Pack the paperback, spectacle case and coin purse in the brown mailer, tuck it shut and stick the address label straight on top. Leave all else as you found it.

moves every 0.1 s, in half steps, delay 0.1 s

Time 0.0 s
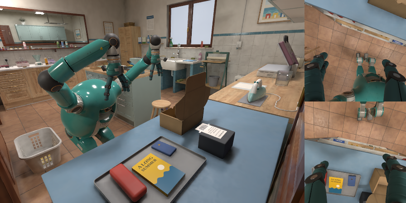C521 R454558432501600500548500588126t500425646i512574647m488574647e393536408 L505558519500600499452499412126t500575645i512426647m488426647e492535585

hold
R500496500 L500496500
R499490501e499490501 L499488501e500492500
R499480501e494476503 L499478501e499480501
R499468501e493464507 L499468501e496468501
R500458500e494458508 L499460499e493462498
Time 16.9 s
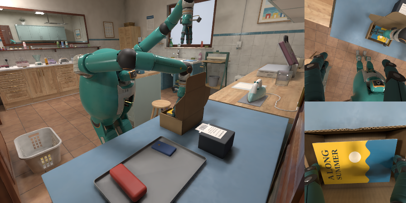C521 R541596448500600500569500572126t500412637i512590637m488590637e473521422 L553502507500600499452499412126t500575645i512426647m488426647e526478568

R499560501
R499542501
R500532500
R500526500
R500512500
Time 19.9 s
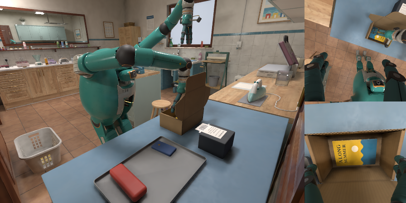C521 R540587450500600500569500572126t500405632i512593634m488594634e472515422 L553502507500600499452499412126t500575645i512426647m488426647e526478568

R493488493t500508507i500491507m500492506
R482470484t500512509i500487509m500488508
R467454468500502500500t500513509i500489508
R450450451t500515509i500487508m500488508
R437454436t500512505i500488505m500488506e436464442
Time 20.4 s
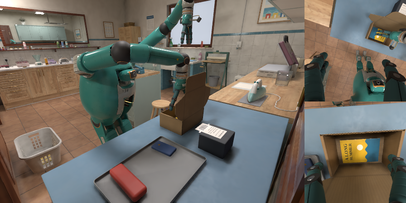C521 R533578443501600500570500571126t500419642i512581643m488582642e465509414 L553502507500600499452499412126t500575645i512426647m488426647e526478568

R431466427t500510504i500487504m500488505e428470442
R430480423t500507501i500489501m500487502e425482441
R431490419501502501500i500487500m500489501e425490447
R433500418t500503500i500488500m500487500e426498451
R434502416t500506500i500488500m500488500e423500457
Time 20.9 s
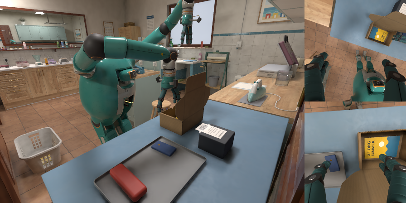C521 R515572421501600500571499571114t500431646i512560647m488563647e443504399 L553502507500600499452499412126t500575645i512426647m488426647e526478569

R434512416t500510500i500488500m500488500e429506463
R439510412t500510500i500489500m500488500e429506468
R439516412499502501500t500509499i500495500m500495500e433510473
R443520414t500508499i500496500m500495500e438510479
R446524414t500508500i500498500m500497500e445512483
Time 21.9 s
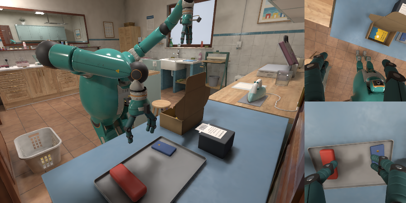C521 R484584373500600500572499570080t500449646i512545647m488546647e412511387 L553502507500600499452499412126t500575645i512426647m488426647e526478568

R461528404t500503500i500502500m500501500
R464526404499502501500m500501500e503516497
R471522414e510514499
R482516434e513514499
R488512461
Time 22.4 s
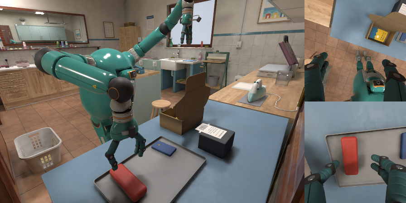C521 R476590349500600501572500569077t500452646i512546647m488546647e413516386 L553502507500600499452499412126t500575645i512426647m488426647e526478568

R496502484
R500498497
hold
hold
R501526499
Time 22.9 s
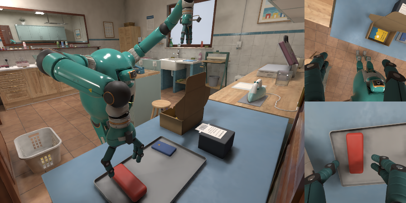C521 R475590347500600500572500569077t500452646i512546647m488546647e413516386 L553502507500600499452499412126t500575645i512426647m488426647e526478568

R501548499
R500552500
R500546500
R500540500
R500532500
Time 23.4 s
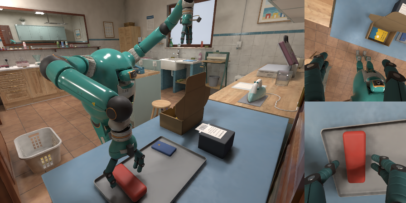C521 R475603347500600500572500569077t500452646i512546647m488546647e415522385 L553502507500600499452499412126t500575645i512426647m488426647e526478568

R500518500
hold
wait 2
Rt500508500i500491500m500491500
Rt500511500i500488500m500488500
Rt500511500i500488500m500488500
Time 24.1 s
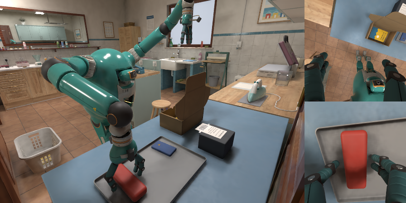C521 R475605347500600500572500569070t500456646i512543647m488543647e416523385 L553502507500600499452499412126t500575645i512426647m488426647e526478568

Rt500511500i500488500m500488500
Rt500512500i500488500m500488500
Rt500502500i500499500m500499500
Rt500506498i500497499m500497499
Rt500512497i500493498m500493498
R500488500t500514497i500490498m500490498
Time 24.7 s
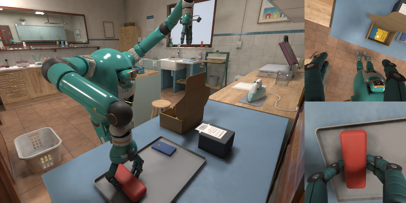C521 R475605347500600500572500569051t500465646i512533647m488533647e416523385 L553502507500600499452499412126t500575645i512426647m488426647e526479568

R501466504500498500500t500514497i500488498m500488498
R505442514500492500500t500514497e487468504
R511428529500480500500e486458505
R517426550500470500500
R519434570500466500500
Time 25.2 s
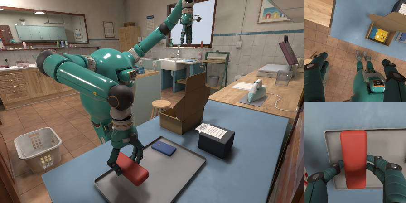C521 R477590354500600500562500578050t500466646i512533647m488533647e412515386 L553502507500600499452499412126t500575645i512426647m488426647e526478568

R522442584500464500500
R522450595501462501500
R522462598503464500500
R526470600503464500500e506480506
R530476601501462501500e521478508
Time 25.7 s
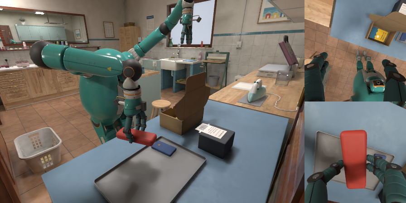C521 R483578379500600500532500595050t500466646i512533647m488533647e410508387 L553502507500600499452499412126t500575645i512426647m488426647e526478568

R534482603501462501500
R538486601503462500500
R544490599501464499500
R548494595500464500500
R554498595500462500500e572494517
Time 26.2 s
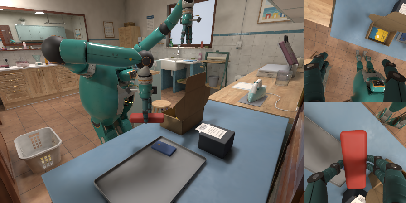C521 R494574406500600499497501600050t500466646i512533647m488533647e422506390 L553502507500600499452499412126t500575645i512426647m488426647e526478568

R558500591503462500500e577496523
R564502588503462500500e583502529
R570502582500464500500e585506535
R571506581500464500500e587510542
R576508577501462499500e586512548
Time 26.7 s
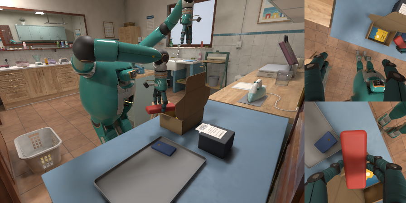C521 R512575430499600500462500592050t500466646i512533647m488533647e445507399 L553502507500600499452499412126t500575645i512426647m488426647e526479568

R580508573500462497500e582514554
R580512570500464500500e582520560
R582508566499464499500e577518567
R573510557500468497500e566520564
R557506543500476497500e547516552
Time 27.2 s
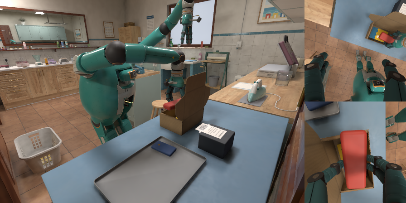C521 R533578448499600500433500574050t500466646i512533647m488533647e467512416 L553502507500600499452499412126t500575645i512426647m488426647e526478568

R535502525500484500500
R512502510
R503500500500500497500
hold
hold
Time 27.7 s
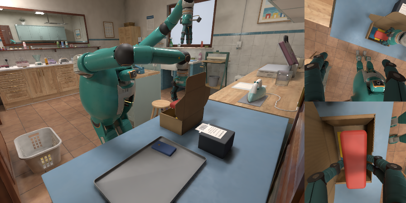C521 R538578452500600500428500570050t500466646i512533647m488533647e470513420 L553502507500600499452499412126t500575645i512426647m488426647e526478568

R506518492
R512542483500498500500
R509566486
R504578493
R501572499e506534503
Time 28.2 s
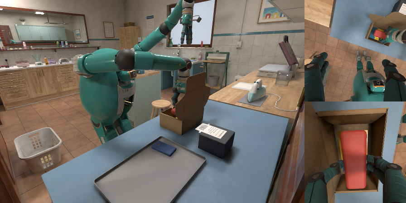C521 R540591449500600500428500569050t500466646i512533647m488533647e472522420 L553502507500600499452499412126t500575645i512426647m488426647e526478568

R500552500e506522503
R501534499e503516503
R499530499
R500516500
hold
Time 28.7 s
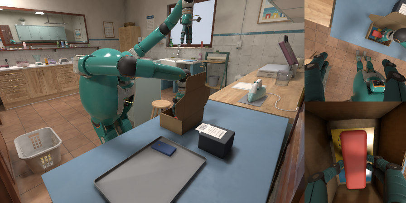C521 R540601449500600500428500569050t500466646i512533647m488533647e473526421 L553502507500600499452499412126t500575645i512426647m488426647e526478568

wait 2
Rt500507499i500494499m500494499
Rt500500501i500499500m500499500
Rt500498500i500502500m500502500
Rt500498500i500503500m500503500
Rt500497499i500504500m500504500
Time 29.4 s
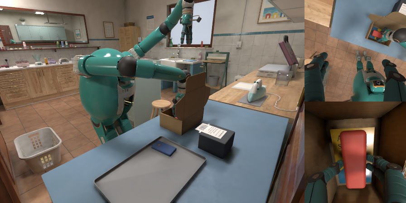C521 R540602449500600500428500569054t500463646i512534647m488534647e473526421 L553502507500600499452499412126t500575645i512426647m488426647e526478568

Rt500495499i500506500m500506500
Rt500496500
Rt500498500
hold
hold
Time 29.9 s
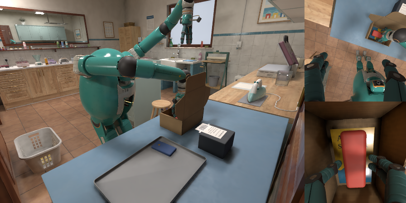C521 R540601449500600500428500569064t500459646i512540647m488540647e473526421 L553502507500600499452499412126t500575645i512426647m488426647e526478568

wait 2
R499490501
R497476503
R496454504
R496432504500502500500
R489422500500510500500
R479426495500522500500e482450484
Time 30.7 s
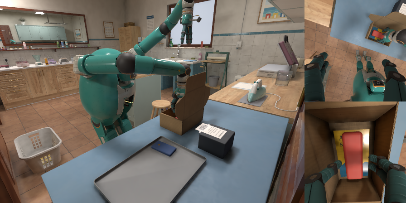C521 R539589450501600500429500570064t500459646i512540647m488540647e470519419 L553502507500600499452499412126t500575645i512426647m488426647e526478568

R465440486501530501500e471452475
R452452479501534501500
R446466469500536500500
R442480462499538501500
R443488455500538503500
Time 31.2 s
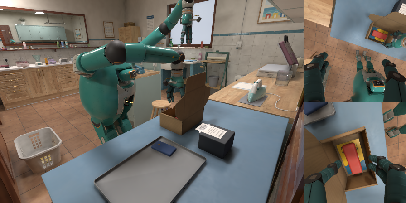C521 R527576444501600500453501588064t500459646i512540647m488540647e459509409 L553502507500600499452499412126t500575645i512426647m488426647e526478568

R446494452501536501500
R449502446501536501500e446488460
R453508442500536500500
R458512441500536500500
R462514440501536501500
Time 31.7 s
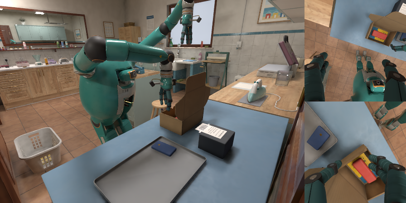C521 R513576430501600500486500599064t500459646i512540647m488540647e444507398 L553502507499600499452499412126t500575645i512426647m488426647e526479568

R468520437500536503500
R473524434499536501500
R478526433500536500500e465506484
R483528433500536500500
R489532433500536500500
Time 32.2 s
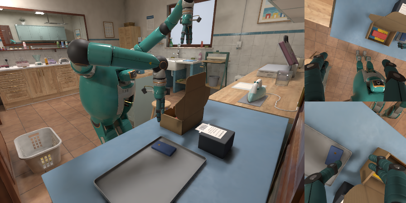C521 R505582412500600501521499598064t500459646i512540647m488540647e434509392 L553502507500600499452499412126t500575645i512426647m488426647e526478568

R497536433500536500500
R507536435499536501500
R517534440497536500500
R521532450499530499500
R519524465500522500500
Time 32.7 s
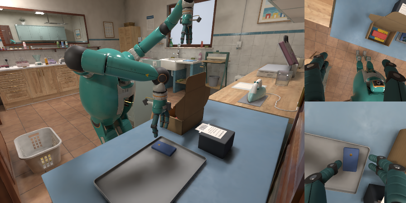C521 R507592395500600500552500585064t500459646i512540647m488540647e435516391 L553502507500600499452499412126t500575645i512426647m488426647e526478568

R515514481500514500500
R507506493499506499500
hold
hold
R497518497t500496500i500504500m500504500e503502500
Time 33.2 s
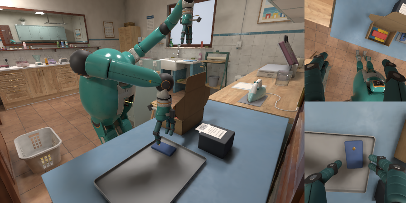C521 R510594391500600500560500580064t500459646i512540647m488540647e437517392 L553502507500600499452499412126t500575645i512426647m488426647e526478568

R494538494500502500500t500495500i500505500m500505500e503510500
R494542494
R497534494
R499532499
R500526500
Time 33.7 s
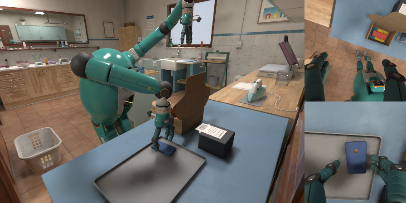C521 R509603390500600500560500580074t500454646i512544647m488544647e438521392 L553502507500600499452499412126t500575645i512426647m488426647e526478568

R500514500
hold
R500500500
hold
Rt500504500i500496500m500496500
Rt500512500i500488500m500488500
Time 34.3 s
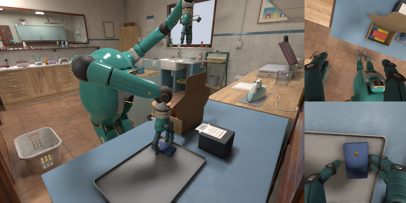C521 R509606390500600500560500580073t500454646i512544647m488544647e438522392 L553502507500600499452499412126t500575645i512426647m488426647e526478568

hold
Rt500512500i500488500m500488500
Rt500501500i500500499m500500499
Rt500505499i500497499m500497499
Rt500511497i500493498m500493498
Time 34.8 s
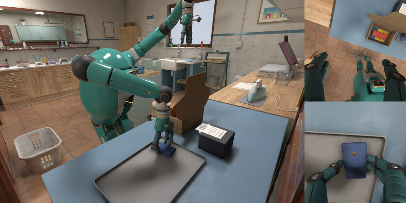C521 R509606390500600500560500580056t500463646i512536646m488536647e438522392 L553502507500600499452499412126t500575645i512426647m488426647e526478568

Rt500514497i500490499m500490499
R500496500
R499478501500498500500t500513497i500488498m500488498
R496456501500496500500
R489440505500486500500
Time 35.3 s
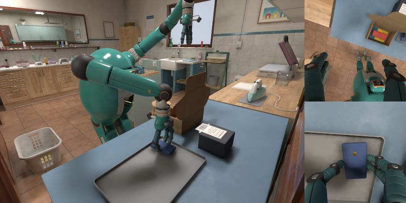C521 R508601390501600500559500581053t500465645i512535646m488535646e437520391 L553502507500600499452499412126t500575645i512426647m488426647e526478568

R478436512500474500500t500514497
R473436523500466500500e468460495
R471442536501464501500
R479454550501464501500
R490462562501464501500
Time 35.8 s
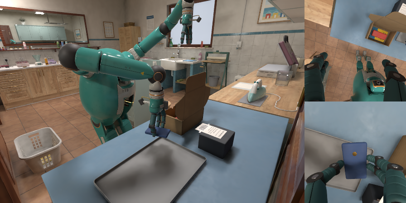C521 R502585398501600500533500595053t500465645i512535646m488535646e429511390 L553502507500600499452499412126t500575645i512426647m488426647e526478568

R502470569501464501500
R515476571500464500500
R524482571500464500500e535484516
R529486571501462501500
R535490569501464501500
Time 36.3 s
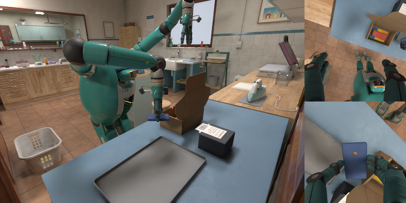C521 R506579417500600500498500600053t500465645i512535646m488535646e436507394 L553502507500600499452499412126t500575645i512426647m488426647e526478568

R539492568500464500500
R545494565501464499500
R548498562501464499500
R548500559500464500500e557504537
R552502558500464500500e558504541
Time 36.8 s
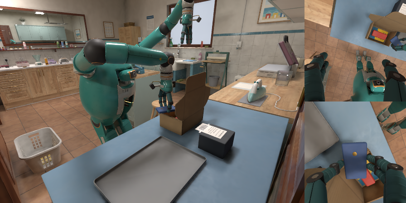C521 R518578434500600500464500593053t500465645i512535646m488535646e451509402 L553502507500600499452499412126t500575645i512426647m488426647e526478568

R555502555499464499500e558508544
R557506551499464499500e555514547
R560504548501464499500e554514551
R558506544501466499500
R549508534500472500500
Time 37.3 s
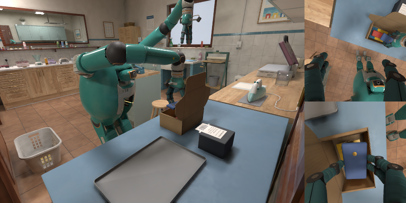C521 R533579448500600501435499576053t500465645i512535646m488535646e467512416 L553502507500600499452499412126t500575645i512426647m488426647e526478568

R535504522499480499500
R518500510500490497500
hold
hold
hold
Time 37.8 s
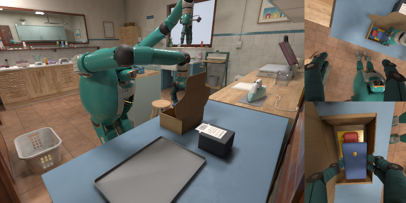C521 R538580451500600501428500570053t500465645i512535646m488535646e470514420 L553502507500600499452499412126t500575645i512426647m488426647e526478568

R504518499
R510536499500498500500
R508552500
R506556500
R500550500
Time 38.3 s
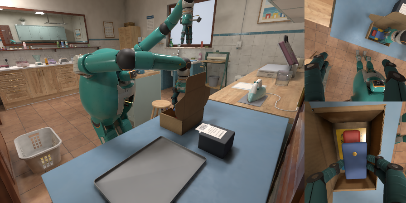C521 R540590451500600501427500569053t500465645i512535646m488535646e472520421 L553502507500600499452499412126t500575645i512426647m488426647e526478568

R500536500e504514504
R500528500e504508504
R500522500
R499516499
R500508500
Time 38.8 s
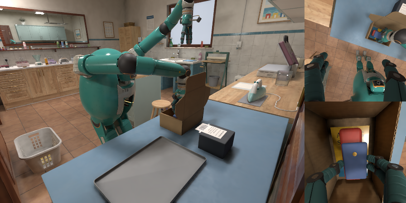C521 R540596451501600501428500569053t500465645i512535646m488535646e473523421 L553502507500600499452499412126t500575645i512426647m488426647e526478568

hold
R499508499499500501500
hold
R501500499500500500500
hold
hold
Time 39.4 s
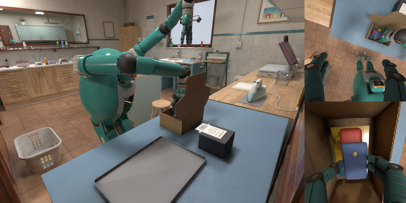C521 R540596451500600500428500569053t500465645i512535646m488535646e473523421 L553502507499600499452499412126t500575645i512426647m488426647e526478568

R500502500
R500500500
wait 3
Rt500513498i500490499m500490499
R500504500t500506499i500495499m500495499
R499508499t500499500i500501500m500500499
R497508500t500498500i500501500m500501500
Rt500497500i500503500m500503500
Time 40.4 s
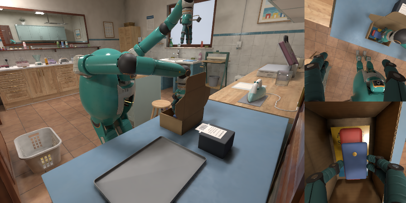C521 R540597451501600500428500569056t500463645i512536646m488536646e473524421 L553502507500600499452499412126t500575645i512426647m488426647e526478568

R500504500t500497500i500504500m500504500
Rt500495500i500505500m500505500
Rt500496500
hold
Rm500503500
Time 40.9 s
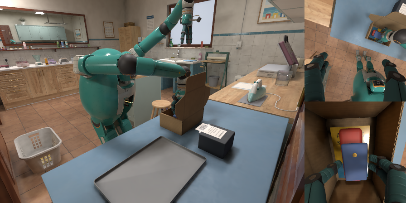C521 R540597451500600500428500569066t500457645i512540646m488540646e473524421 L553502507500600499452499412126t500575645i512426647m488426647e526478568

hold
Rm500503500
Rm500503501
R499492501
R496478504
R493458507m500502500
R490440510
R487428512m500501500
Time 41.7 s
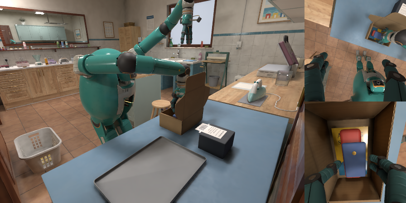C521 R539591452501600500428500569067t500457645i512541646m488542647e472519420 L553502507500600499452499412126t500575645i512426647m488426647e526478568

R481430518m500499499e490454498
R478444521
R475462523
R481482518
hold
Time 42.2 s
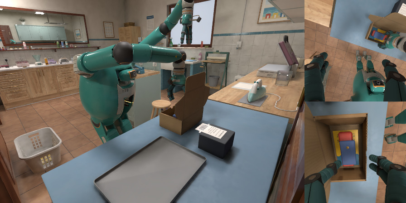C521 R533576458501600500427501569067t500457645i512541646m488542646e469511419 L553502507500600499452499412126t500575645i512426647m488426647e526478568

hold
hold
B500502495
B499509481
R501500501 B498517464
